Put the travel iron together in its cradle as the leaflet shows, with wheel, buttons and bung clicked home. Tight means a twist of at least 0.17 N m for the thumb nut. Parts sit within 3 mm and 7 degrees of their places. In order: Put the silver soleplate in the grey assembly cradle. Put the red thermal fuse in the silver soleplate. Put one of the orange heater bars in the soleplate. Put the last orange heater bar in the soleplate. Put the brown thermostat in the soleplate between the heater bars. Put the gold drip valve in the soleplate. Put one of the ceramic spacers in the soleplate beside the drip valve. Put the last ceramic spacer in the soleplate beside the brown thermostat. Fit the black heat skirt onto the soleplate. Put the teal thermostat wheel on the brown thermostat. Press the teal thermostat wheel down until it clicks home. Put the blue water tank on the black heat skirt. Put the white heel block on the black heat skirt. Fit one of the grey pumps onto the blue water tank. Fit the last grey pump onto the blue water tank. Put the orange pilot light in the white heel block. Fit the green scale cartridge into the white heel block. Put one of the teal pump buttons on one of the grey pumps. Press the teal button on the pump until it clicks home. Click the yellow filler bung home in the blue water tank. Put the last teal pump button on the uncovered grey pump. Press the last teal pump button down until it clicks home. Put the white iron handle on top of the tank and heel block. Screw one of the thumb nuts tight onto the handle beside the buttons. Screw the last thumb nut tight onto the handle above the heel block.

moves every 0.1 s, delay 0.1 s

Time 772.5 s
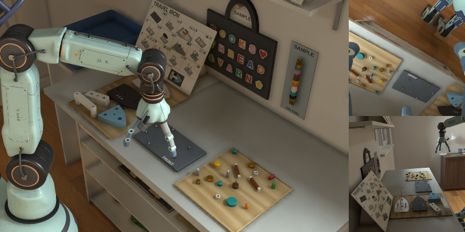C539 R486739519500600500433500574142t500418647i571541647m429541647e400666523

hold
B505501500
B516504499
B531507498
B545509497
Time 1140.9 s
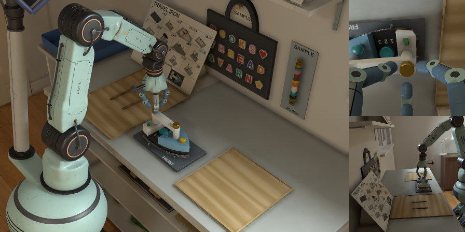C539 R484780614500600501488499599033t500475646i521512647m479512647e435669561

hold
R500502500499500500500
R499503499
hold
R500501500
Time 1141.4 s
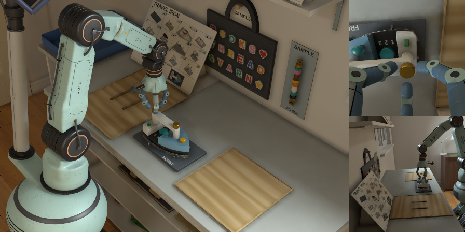C539 R484781614500600500488500599033t500475646i521512647m479512647e435669562

hold
hold
R500500500500499500500i499500500m502499500
R500500500500497500500t500505498i493496497m507496497
R500503500500494500500t500501500i499500500m502499500
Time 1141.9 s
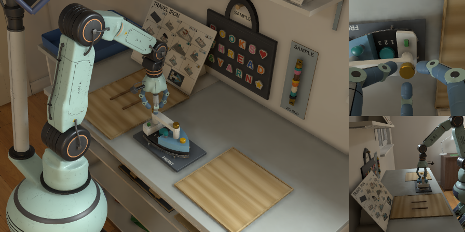C539 R484781614500600500487500599032t500475646i521512647m480512647e435669562

R500506500500489500500t500506498i492495497m508495497
R500505500500476500500t500499501i502501501m497502501
R500502500500465500500m497502501
R500501499500460500500i504502501m496503501
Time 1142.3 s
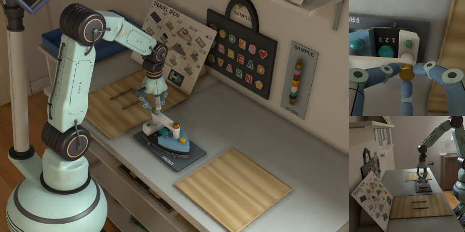C539 R484783614500600500461500592025t500479646i518510646m483510646e436670562

R500500499500459500500i502501501
R500500500500458500500m499500500
R500500500500461500500
R500500500500475500500
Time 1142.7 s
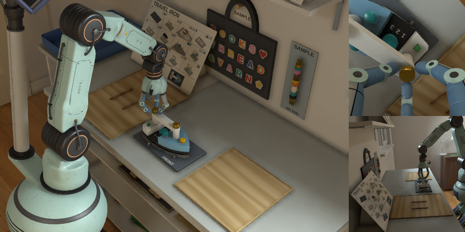C539 R484783614500600500415500552030t500477646i520512647m480512647e436670562

hold
hold
hold
R500501500t500505500i495497500m504498500
hold
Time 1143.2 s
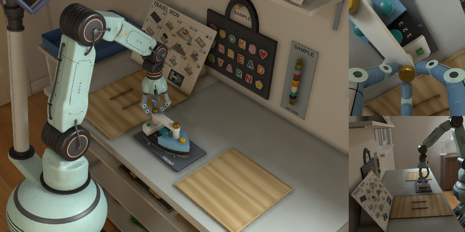C539 R484783613500600500408500540030t500477646i520512647m480511646e436670562

Rt500505500i495497500m504498500
Rt500504500i496498500m504498500
Rt500503499i495497498m504498498
Rt500509495i487492492m513493493
Rt500515492i479488487m520489488
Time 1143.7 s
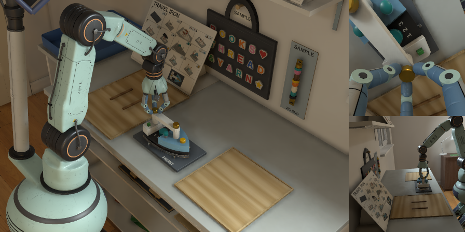C539 R484783613500600500408500540021t500482647i516509647m483510647e436670562

Rt500517491i478488486m521488487
Rt500516492
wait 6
R499499500500507500500
R499499500500514500500
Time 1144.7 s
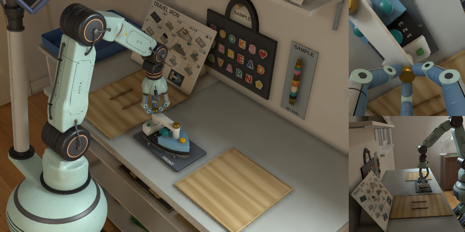C539 R484784613500600500409500541019t500483646i515508646m484509646e436670562

R499499500500516500500
R500499500500516500500
R500499500500516500500
R500499500500517500500i477492487m517485488
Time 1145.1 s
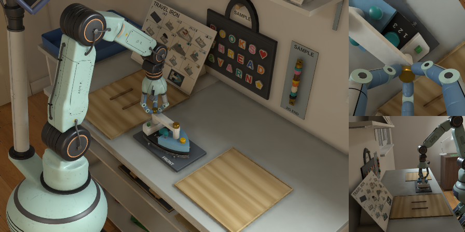C539 R484784614500600500421500561019t500483646i516506646m486511646e436670563

R499499500500517500500
R499498500500515500500i475495487m515482488
R499498500500509500500
R500499500500504500500i475497487m514480488
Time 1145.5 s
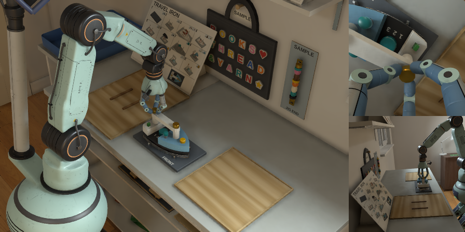C539 R484784614500600500437500577019t500483646i516504646m487513646e436670563

hold
Ri475499487m513478488
R500499500500501500500
R500499500500507500500
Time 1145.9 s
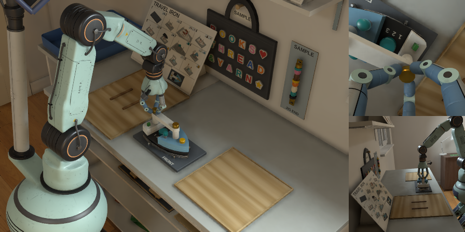C539 R484784614500600500438500579019t500483646i516504646m487512646e436670563

R500499500500513500500i474500487m513477487
R500499500500516500500
R499498500500515500500i475502488m514476487
R500498500500510500500
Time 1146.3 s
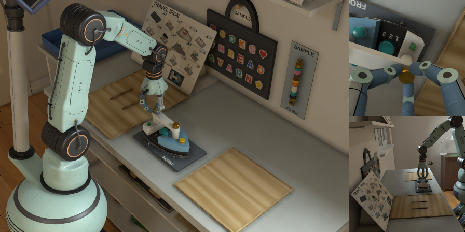C539 R484784614501600500456500590018t500483646i514505645m484512646e436670563

hold
Ri477503489m515475486
R500500500500500500500
Ri481496490
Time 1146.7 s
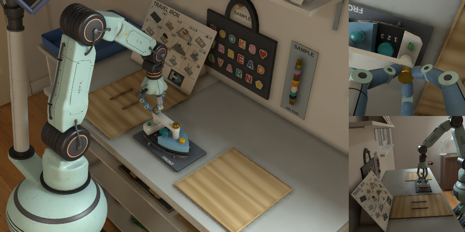C539 R484784614501600500457500590019t500483646i511510645m483510646e436670563

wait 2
Ri483494490m517478486
Rt500513494i487496493m516487490
R501499499t500504498i495499498m505494497
R501499498t500499500i500501500m499500500
R500498498t500497500i502501500m497500500
R500496499t500495500i503502500m495501500
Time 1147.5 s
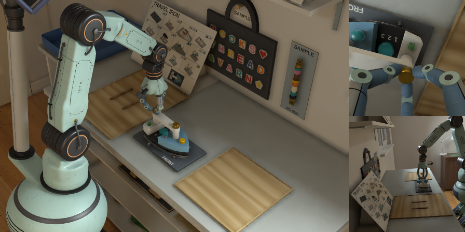C539 R484783613500600500457500590022t500482646i512511646m481511647e436670562

R501494500t500494500i507502500m496501499
R500493500t500496500i508501500
R500495500i506500501m501500500
R500497500
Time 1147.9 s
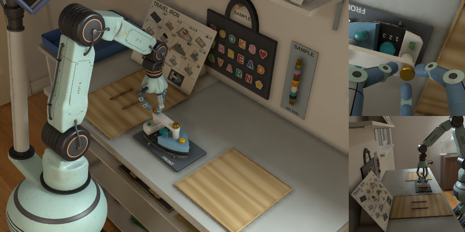C539 R484781613501600500457500590033t500476646i519513646m477512646e435669561

Rm502500500
hold
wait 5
R501503501
R501506502
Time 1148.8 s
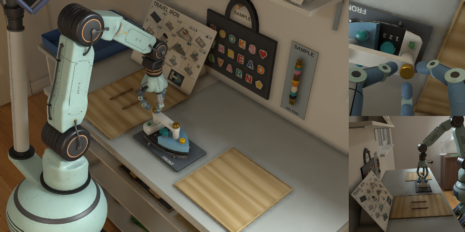C539 R484781613501600500457500590033t500476646i521513647m479512646e435669562

R501507502
R501506501501500500500
hold
R500501500
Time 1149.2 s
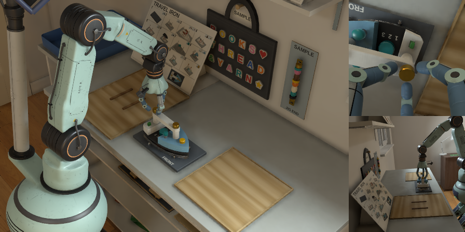C539 R485783614501600501457499590033t500476646i521513647m479512646e436670563

hold
hold
Rt500509500i495497500m504498500
hold
Rt500504500m504498500
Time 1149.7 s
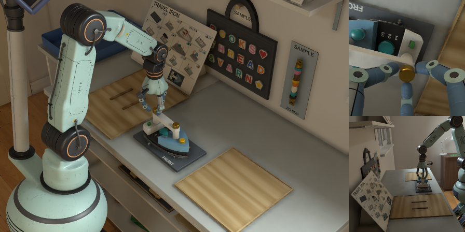C539 R485783614501600501457500590025t500481647i518511647m481511646e436670563

Rt500499500i495497500m504498500
Rm504498500
Rt500501500i498499499m501499500
Rt500509497i491495495m508495496
Rt500515493i483490490m515491491
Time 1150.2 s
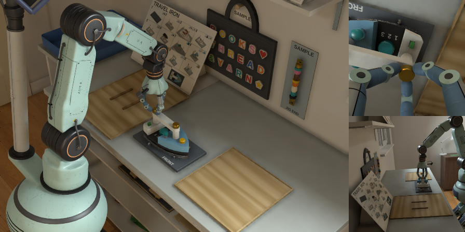C539 R485783614501600501457500590020t500482647i515509647m484509647e436670563

Rt500518491i478487486m521488487
hold
Rt500514493i483490489m516490490
Rt500512495i486491492m513491493
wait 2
Rt500512494
R501499500500501500500
R501499500500506500500
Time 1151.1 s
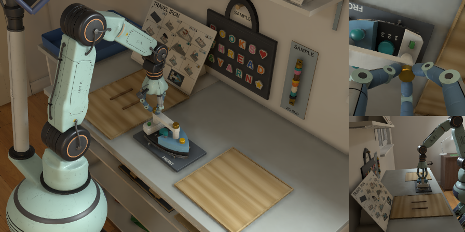C539 R485784614501600501457500590019t500482646i515509646m485509646e436670563

R500500500500511500500
R500500500500514500500t500514493i483491490m515490491
R500499500500514500500
R500499500500514500500t500515492i480491488m516487489
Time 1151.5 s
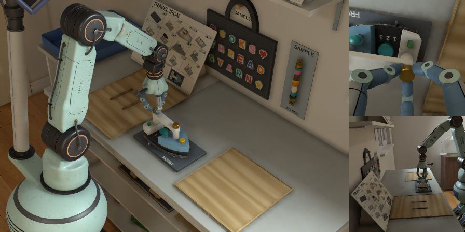C539 R485784614501600501473500596019t500483646i516507647m486510646e436670563

R500499500500514500500t500517491i477491486m517485488
R500499500500514500500
R500499500500513500500i475493487m515484489
R500499501500508500500i475495487
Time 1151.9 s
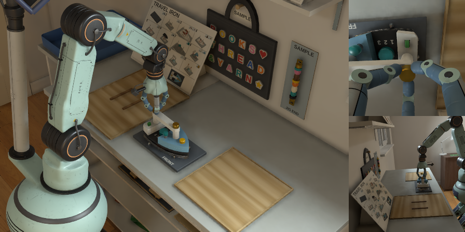C539 R485784614501600500493500600019t500483646i517505646m487511645e436670563

R500499501
Ri475497487m514481488
hold
R500499500500502500500
R500499500500507500500i474498487m513480488
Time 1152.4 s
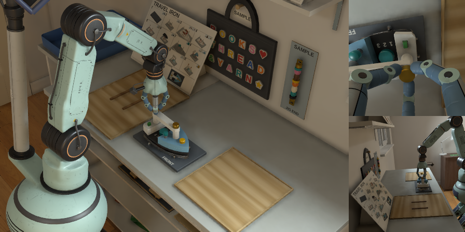C539 R485784614501600500498500600019t500483646i517505646m487511646e436670563

R501499500500512500500
R501499500500515500500
R501499500500515500500i475498487m512478488
R501499500500510500500
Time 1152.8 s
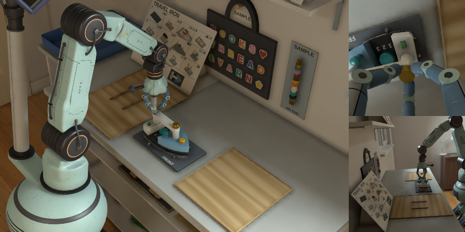C539 R485784614500600500515500599018t500483646i516506646m487512646e436670563

R500500500500496500500
Ri474499487m512477487
hold
hold
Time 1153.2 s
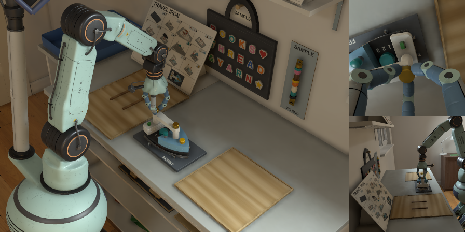C539 R485784614500600500513500599018t500483646i515508646m486511646e436670563

Rt501516492i476498488m512476487
Rt500510495i485498493m510488493
R501499500t500502499i497499499m502497499
R501498500t500498500i502501500m499501500
Rt500497500i503502500m496501500
Rt500497500m496501500
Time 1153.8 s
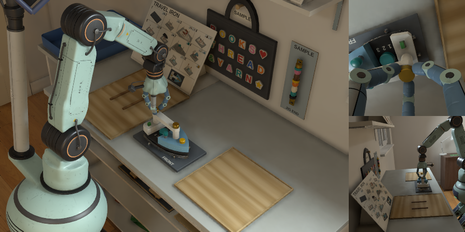C539 R485783614500600500514500599024t500480646i518509646m484512646e436670563

hold
Rm499501500
Rt500499500i502501500m499500500
Rt500499500i502502500m499499500
Rt500505500i496499500m502496500
Rt500505500i496499500
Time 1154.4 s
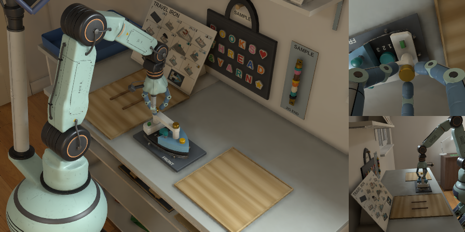C539 R485783614500600500514500599025t500480647i518510646m482511646e436670563

Rt500505500
Rt500499500i500500501m503498501
Rt500502499i498498499m501499499
Rt500507497i493495496m506496497
Rt500509496i490494495m509495495
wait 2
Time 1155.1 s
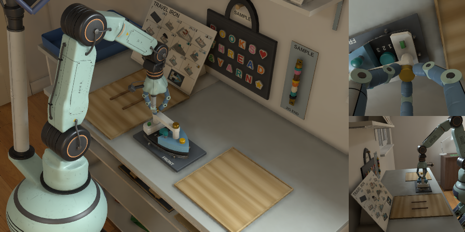C539 R485783614500600500514500599020t500482646i516509646m484509646e436670563

hold
R500499499
hold
R499500498
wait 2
Rt500508497i489493495m510494495
Rt500509497i488492494m512493494
Rt500509496i487492493m512492493
Rt500509496
R500499498
hold
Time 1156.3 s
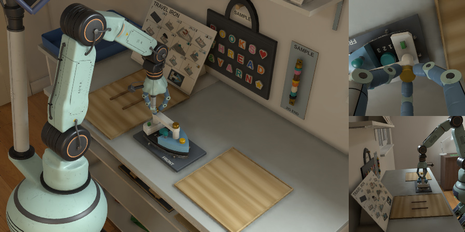C539 R485783613500600500514500599020t500483646i516510646m485510646e436670562

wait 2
Rt500504498i493496497m506496497
Rt500499500i499500500m500500501
Rt500498500i502501500m498501500
Rt500496500i503502500m496502500
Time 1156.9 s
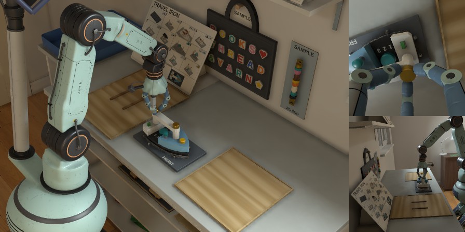C539 R485783613500600500514500599023t500482646i517511647m483511647e436670562

Rt500496500i503502499
hold
Rt500497500i501500500m499500500
Ri501500500m499500500
R500499500t500498500
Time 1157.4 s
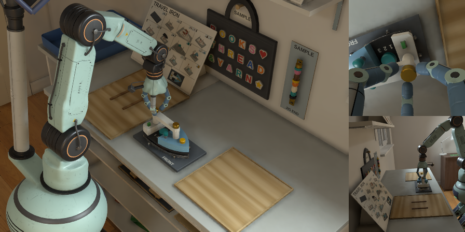C539 R485783613500600500514500599031t500477646i520512646m480512646e436670562

R500497500i501500500m499500500
R500495500
R500493500
R500493500
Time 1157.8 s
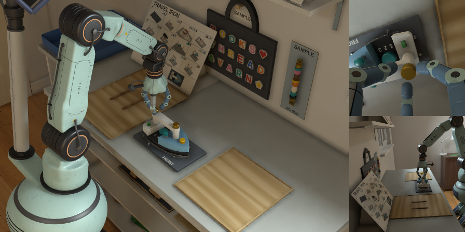C539 R485781613500600500514500599032t500476646i521512646m479512646e435669561

hold
hold
hold
R500491500t500487500i511506500m489506500
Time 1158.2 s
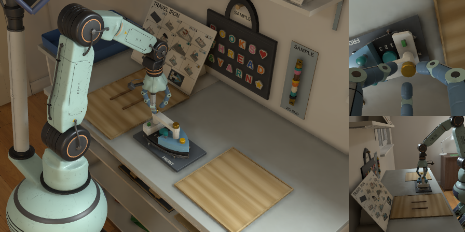C539 R485780613500600500514500599033t500475646i521512646m479512646e435669561

R498480498t500481500i516509500m483509500
R492467493
R485457487
R477455480m497502500
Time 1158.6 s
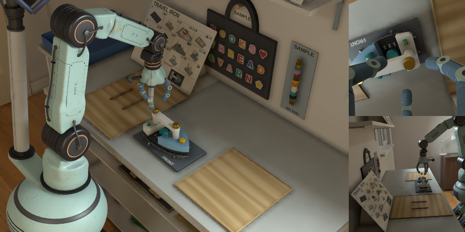C539 R481767610501600500514500599068t500457646i536521646m464520646e427667553

R473460476
R477470480
R485481487
R493491494
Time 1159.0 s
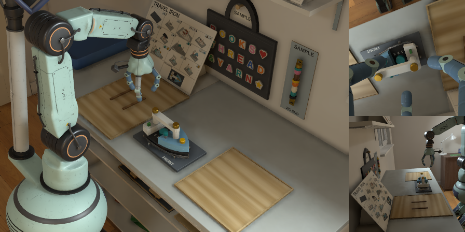C539 R471753602501600501514499599069t500457646i537521646m463521646e415665540

hold
hold
R500500500
hold
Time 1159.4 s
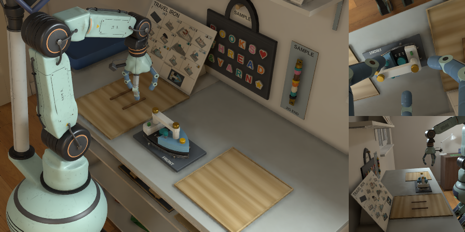C539 R471753601500600500514500599069t500457646i537521646m463521646e415665540

hold
hold
hold
hold
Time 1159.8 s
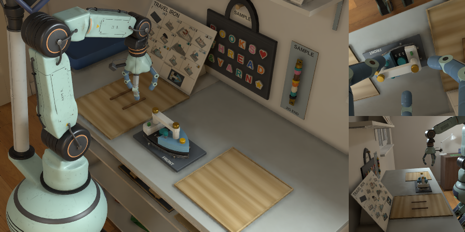C539 R471753601500600500514500599069t500457646i537521646m463521646e415665540

hold
hold
hold
hold
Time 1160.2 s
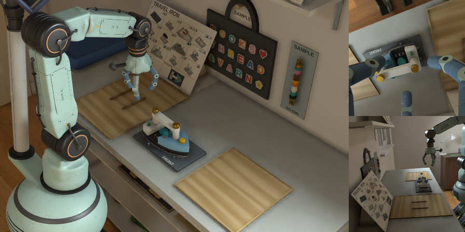C539 R471753601500600500514500599069t500457646i537521646m463521646e415665540

done
